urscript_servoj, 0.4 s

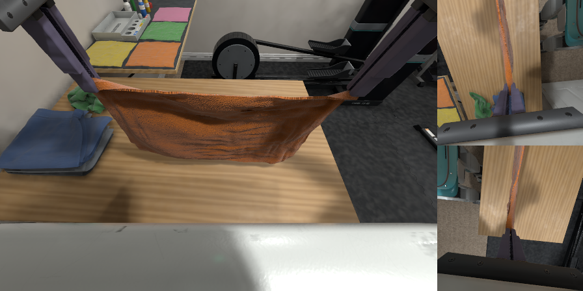R joints 119 55 -84 113 -66 108 -26, 377 -245 1148, 9 -1 -100, 100 -3 9, 3. L joints 139 47 -110 111 -61 97 -33, 390 228 1147, 9 8 -99, -100 3 -9, 6. Torso joints 374. Base. Head 0 57. Camera 140 0 1329, 54 0 -84, 0 -100 0
servoj([2.0765, 0.9683, -1.4599, 1.9777, -1.1582, 1.8893, -0.4566]) # right
rq_move(249) # right
servoj([2.4292, 0.8200, -1.9197, 1.9356, -1.0625, 1.6891, -0.5674]) # left
rq_move(242) # left
set_torso([0.374])
set_base([0.000, 0.000, 0.0000])
set_head([-0.0005, 1.0004])

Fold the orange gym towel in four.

servoj([2.0257, 0.9955, -1.4771, 2.0358, -1.2033, 1.8393, -0.4466]) # right
rq_move(243) # right
servoj([2.4094, 0.8343, -1.9671, 1.9923, -1.1008, 1.6226, -0.5486]) # left
rq_move(240) # left
set_base([0.000, 0.000, -0.0001])
